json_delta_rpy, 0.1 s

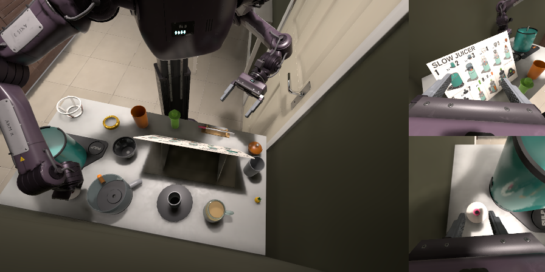R 299 -544 845, -20 -43 -88, -90 43 0, 51. L 277 128 1051, 42 -80 -43, -91 -38 -17, 110. Base. Camera 610 -202 1606, -40 27 -88, 37 92 11

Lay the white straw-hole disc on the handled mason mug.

{"right": {"position": {"x": -0.5, "y": -0.9, "z": -2.5}}}
